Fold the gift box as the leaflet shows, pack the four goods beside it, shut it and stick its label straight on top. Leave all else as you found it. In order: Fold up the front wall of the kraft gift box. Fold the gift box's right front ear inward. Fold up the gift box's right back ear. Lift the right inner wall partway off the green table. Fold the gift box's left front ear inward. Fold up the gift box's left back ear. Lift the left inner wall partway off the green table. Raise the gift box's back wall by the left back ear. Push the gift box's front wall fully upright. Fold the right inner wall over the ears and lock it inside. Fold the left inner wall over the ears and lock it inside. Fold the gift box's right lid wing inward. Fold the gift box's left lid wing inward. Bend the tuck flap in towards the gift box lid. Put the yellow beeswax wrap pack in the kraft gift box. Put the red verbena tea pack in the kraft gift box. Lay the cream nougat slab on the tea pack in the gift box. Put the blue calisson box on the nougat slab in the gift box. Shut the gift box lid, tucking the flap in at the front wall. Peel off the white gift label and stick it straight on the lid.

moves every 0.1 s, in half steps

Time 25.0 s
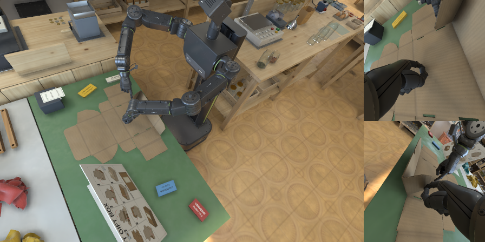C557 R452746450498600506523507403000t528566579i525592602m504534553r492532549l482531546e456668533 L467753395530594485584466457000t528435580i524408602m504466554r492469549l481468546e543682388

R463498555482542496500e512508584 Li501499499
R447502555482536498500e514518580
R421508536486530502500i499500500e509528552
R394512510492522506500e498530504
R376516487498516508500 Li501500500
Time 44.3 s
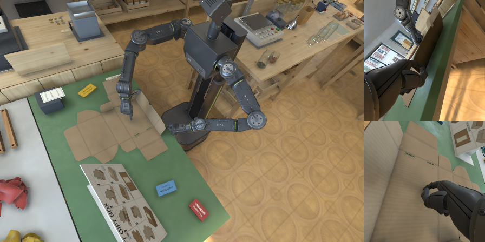C557 R459753414497594534509534407000t528566579i524591603m504534553r492532549l482531546e466678489 L528756385465593487593533485000t528435580i524408602m504466554r492469549l481468546e628687375

Ri500513494 Le516528516
Le516528516
L494498494e512526514
R500524508 L478486484504500494500e492514500
R500524510 L459472473508500488500e470498485
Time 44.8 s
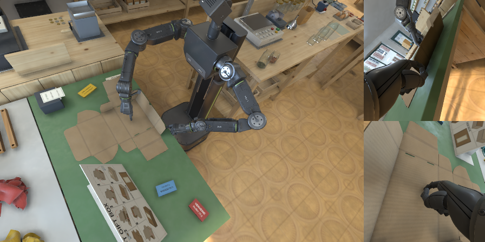C557 R459753414497594534509534407000t528566579i524591602m504534553r492532549l482531546e466678489 L527756384466593487594532485000t528435580i524408602m504466554r492469549l481468546e631692377

R498524510i501513494 L443462467512504482500
Ri501513494 L433458467515512476500
L427458476515520472500
Ri501511495 L426460486513530468500
R500524504 L426466500509534468500i499498499
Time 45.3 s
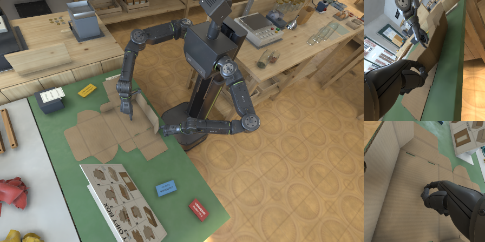C557 R459753415497594534509534407000t528566579i524594602m504534553r492532549l482531546e465678490 L516749379481598496596518480000t528435580i524410603m504466554r492469549l481468546e618691372

L426472510505538466500i499497499
Ri501510495 L428480520501540468500i500496498
L431486527495542472500
L439494533491544476500
L447500535490544480500i501497499
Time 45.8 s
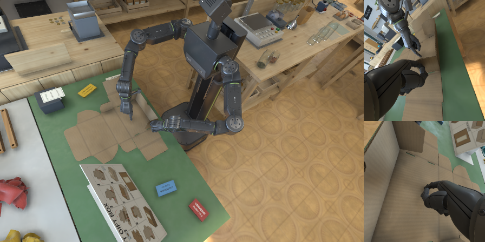C557 R459753415497594534509534406000t528566579i524594602m504534553r492532549l482531546e465678490 L503745383501600499589499455000t528435580i523408602m504466554r492469549l481468546e596694369

L455508537492546484500i501498499
L463514539494548488500
L473522543496548494500
L485528544498544498500i501499500
Ri500509495 L495530542498538500500i501498500
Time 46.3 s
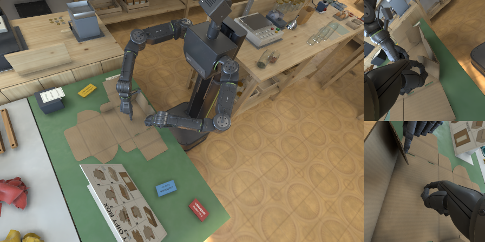C557 R459753415497594534509534406000t528566579i525594602m504534553r492532549l482531546e465678490 L497747390507600493570490430000t528435580i524407601m504466554r492469549l481468546e582697372

L503528536500530500500i501499500
L505520524
L502510510500508500500i501500500
L500496490500494500500
Ri500509496 L495486474500482498500e508482492
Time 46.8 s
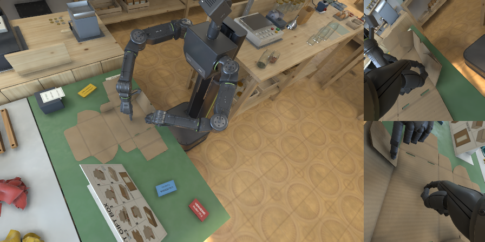C557 R459753415497594534509534406000t528566579i525593601m504534553r492532549l482531546e465678490 L497750395506600492561490421000t528435580i524407602m504466554r492469549l481468546e580698373

L497476460500468500500i501500500
L503472452502460500500i501501500
Ri500508496 L513474452504454504500
L523480451504452506500i500501500
Ri500508497 L535488455506454510500
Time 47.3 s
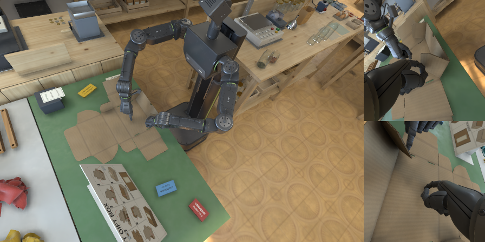C557 R459753415497594534509534406000t528566579i525593601m504534553r492532549l482531546e465678490 L499745387506600495579492440000t528435580i525407602m504466554r492469549l481468546e586695370

Ri500510496 L541494453508456514500
Ri500509496 L543502441508460516500i499500500
Ri500508497 L532508425506464516500
Ri500507497 L500514406500472512500
L466518393496480508500
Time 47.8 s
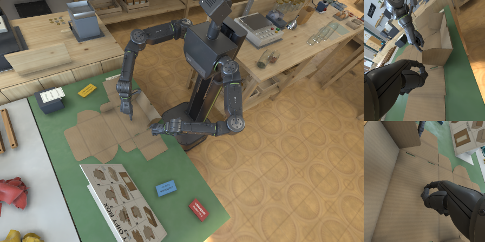C557 R459753415497594534509534406000t528566579i524593602m504534553r492532549l482531546e465678490 L505745375498600500593502463000t528435580i524408602m504466554r492469549l481468546e599694369

L440520385492484506500
Ri500507497 L427522382490486504500
Ri500507497 L425522384490488502500
L430526393490488502500
L446538421
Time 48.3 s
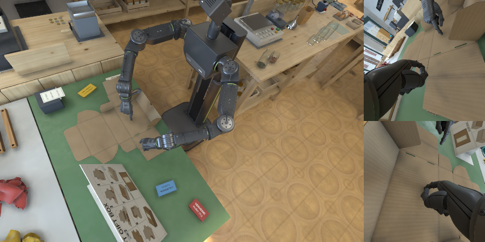C557 R459753415497594534509534406000t528566579i524593602m504534553r492532549l482531546e465678490 L494749355495600495596503471000t528435580i524408602m504466554r492469549l481468546e585697371

Ri500507497 L465544449
L481536474
hold
Ri500506497 L496512496498498500500
L498506498
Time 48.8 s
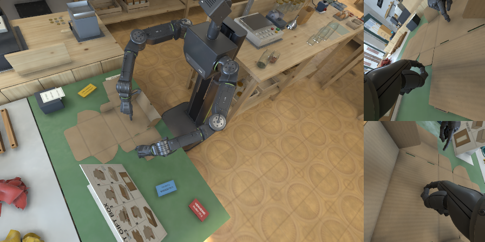C557 R459753415497594534509534406000t528566579i524593602m504534553r492532549l482531546e465678490 L488754346495600493596503474000t528435580i524408602m504466554r492469549l481468546e577700374

hold
Ri500506498
Ri500505498 L498504500
R500524510 L498516500
R500524514 L496528502
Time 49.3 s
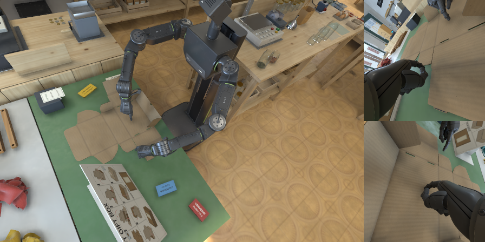C557 R459753415497594534509534406000t528566579i524593601m504534553r492532549l482531546e465678490 L488756346495600492597503474000t528435580i524408602m504466554r492469549l481468546e577700374

Ri500506498 L496528504
Ri500507498 L494522504
Ri499503500 L492512508
Ri500504499 L488508514
Ri500501500 L486506516
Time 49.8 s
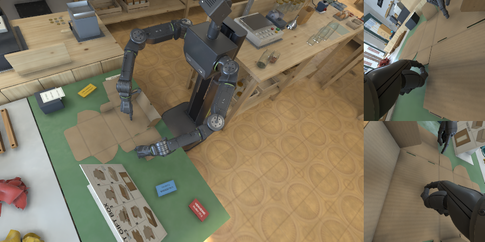C557 R459753416497594534509534406000t528566579i524596601m504534553r492532549l482531546e465677491 L487759348494600492597504475000t528435580i523407601m504466554r492469549l481468546e576702375

L486508516502500500500i501501501
Ri499500500 L490510510510500508500
L494516506522502514500
Ri500499500 L496520504530502521500i503498499
Ri500500499 L498518502535502523500i504498499
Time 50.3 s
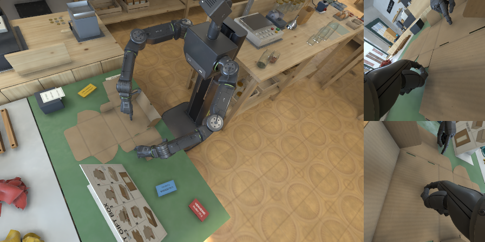C557 R459753415497594534509534406000t528566579i524594602m504534553r492532549l482531546e465678491 L486760349485599504596515476000t528435580i521412603m504466554r492469549l481468546e575704376

L498514504535502523500i504497499
Ri501500500 L498506506532502521500i505495499
Ri500501500 L496498506524502517500i505495498
L496490508518502512500i506493497
Ri500500501 L492480512i507492496
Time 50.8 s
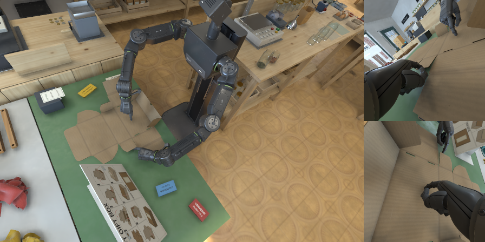C557 R459753415497594534509534406000t528566579i524594601m504534553r492532549l482531546e465677491 L486760349473594521593531480000t528435580i521412603m504466554r492469549l481468546e572708379

L488470516i507493497
L483462524i507492497
R500524510i501501499 L479458532498502498500i508491496e518484486
Ri501499500 L473458539492502494500i509490496
Ri501499500 L471458541484502488500
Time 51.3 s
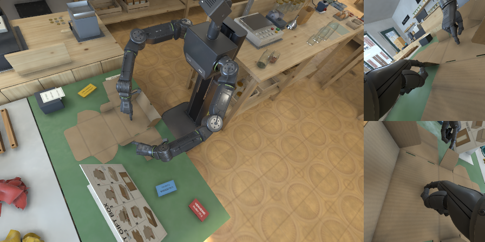C557 R459753416497594534509534406000t528566579i525595601m504534553r492532549l482531546e465677491 L482752354474595520593530480000t528435580i528405600m504466554r492469549l481468546e575706377

Ri500499500 L471464541482502486500
L467472547480502484500i502498499
Ri500497501 L461478553482500484500i501499500
Ri500496501 L455486561484500484500
L451496565486500484500i499500500
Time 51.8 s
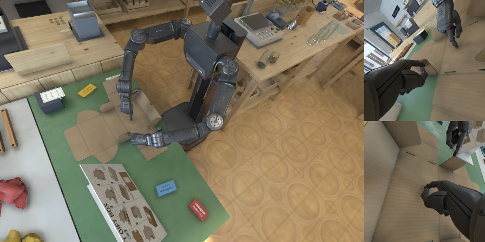C557 R459753416497594534509534406000t528566579i525595601m504534553r492532549l482531546e465677491 L477748362484598509595518476000t528435580i529404600m504466554r492469549l481468546e574701375

L453510565488502484500
Ri499494503 L457528561490502484500i497500500
Ri499493503 L461542553492500488500i498501500
L469554543494500492500i498502501
Ri500495502 L477556531i497502501e470516521
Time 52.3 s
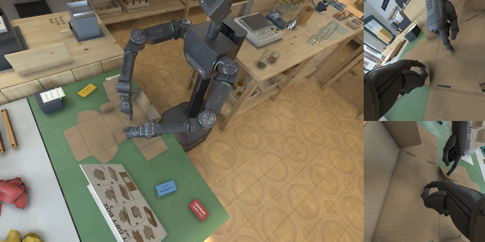C557 R459753415497594534509534406000t528566579i524594601m504534553r492532549l482531546e465677491 L468754374493600502597507475000t528435580i526406601m504466554r492469549l481468546e566701379

L486542518i497502501
L494518506
Ri500495503 L504484494
L516460478500500500500
Ri500494503 L529442455504500506500i500501500
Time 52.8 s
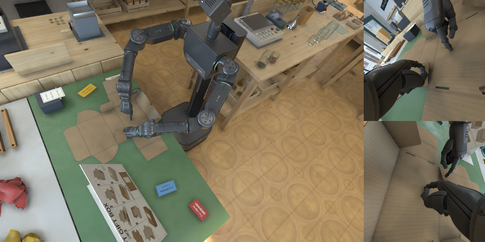C557 R459753415497594534509534406000t528566579i525594602m504534553r492532549l482531546e465677491 L469753374492600502597508475000t528435580i523407602m504466554r492469549l481468546e565701379

L545444435510500512500
Ri499495502 L558464421512500516500i500501500
Ri499494502 L570484414512500516500i501500500
L590498418504500510500
L608504426498500502500i501499500e592494476
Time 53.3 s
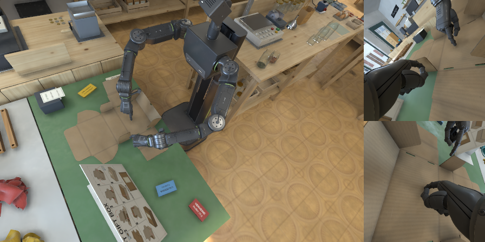C557 R459753415497594534509534406000t528566579i524594602m504534553r492532549l482531546e465677491 L481748359484598508595518476000t528435580i524408602m504466554r492469549l481468546e576701374

Ri500493502 L625504433490500494500
Ri499492502 L633504437486500490500
L637504441484500488500
Ri499492503 L637504443484500488500
Ri500492503 L633506445486500488500
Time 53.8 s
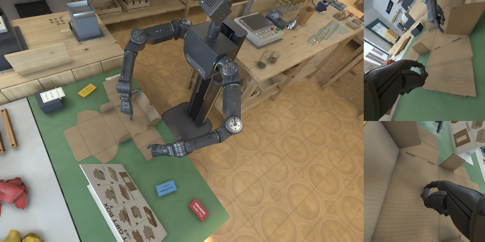C557 R459753415497594534509534406000t528566579i524593601m504534553r492532549l482531546e465677491 L508749346489599498596510475000t528435580i524407602m504466554r492469549l481468546e598697370

Ri500491503 L623512449486500488500
Ri500491503 L591530462490500490500
L557544475
L528538487
hold
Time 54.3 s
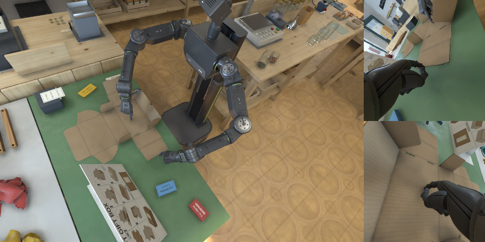C557 R459753415497594534509534406000t528566579i524593601m504534553r492532549l482531546e465677491 L523754340494600493597504474000t528435580i524407602m504466554r492469549l481468546e609696371

Ri500490504 L502510500498500498500
hold
hold
hold
Ri500491503 L496512502e494500498
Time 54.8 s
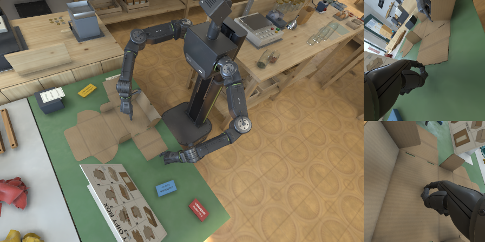C557 R459753415497594534509534406000t528566579i524593602m504534553r492532549l482531546e465677491 L523755340494600492597503474000t528435580i524407602m504466554r492469549l481468546e609696371

Ri500492503 L496524502e490504498
L494528504
L494522506
Ri499491503 L492514510
Ri499490503 L490508514
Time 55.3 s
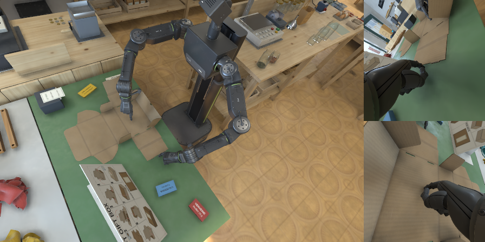C557 R459753415497594534509534406000t528566579i524593602m504534553r492532549l482531546e465677491 L522759341494599492597504475000t528435580i524407602m504466554r492469549l481468546e608697371

L486506518
L486506518502500500500
Ri500491502 L488510514510502506500i501502501
L492514508520502512500
L496518506530502517500
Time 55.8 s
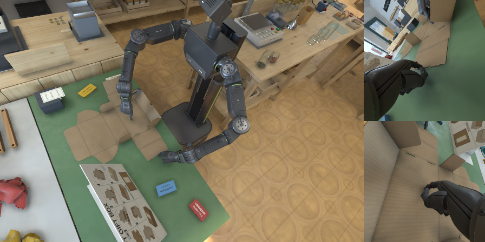C557 R459753415497594534509534406000t528566579i524593602m504534553r492532549l482531546e465678490 L521759342489599498596510475000t528435580i521411603m504466554r492469549l481468546e608698371

Ri500490502 L496518504534502521500
L498514504535502523500i504497499
Ri500489503 L496508506532502521500
Ri500491503 L496498506526500517500i505496498
Ri500492503 L496490508518500514500
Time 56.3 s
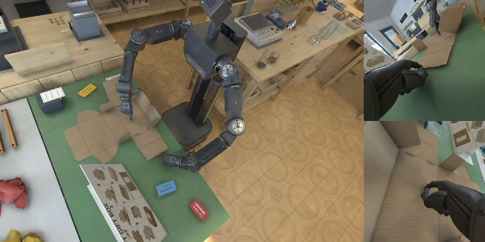C557 R459753415497594534509534406000t528566579i524592601m504534553r492532549l482531546e465677491 L520761343475595519594529479000t528435580i521413604m504466554r492469549l481468546e605704374

L494478510510502508500i506494498
L492470514506502504500i507492497
Ri500491503 L486460522i507491497
L481452528500502500500i508492497
Ri500493503 L475450535494502496500i507491496
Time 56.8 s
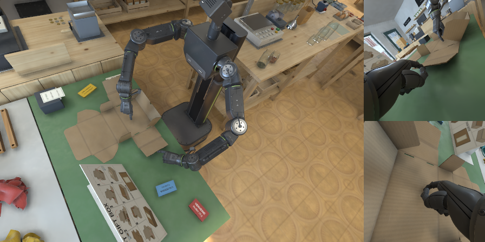C557 R459753415497594534509534406000t528566579i523588602m504534553r492532549l482531546e465677491 L519754346472593522593532480000t528435580i525410603m504466554r492469549l481468546e607703373

L471454539490502492500i506491496
Ri501495502 L469466541486506492500i504494497e504472490
Ri501494502 L465486541488512494500
Ri501496502 L463512535492518500500i501497498
L465536529500524508500i499498499
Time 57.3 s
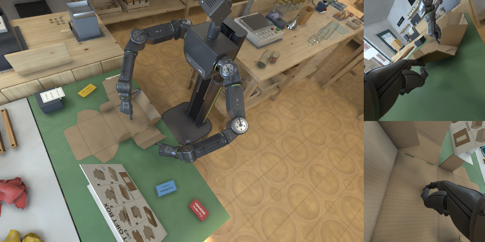C557 R459753415497594534509534406000t528566579i524589603m504534553r492532549l482531546e465677491 L513750352477596517593527474000t528435580i530403599m504466554r492469549l481468546e606700372

Ri501496501 L468554521506528514500i498498499
Ri501498500 L474558517508526514500i498499500
L478526516i499500500
L480486520500510502500i499501501
L482452522494502494500i498502501
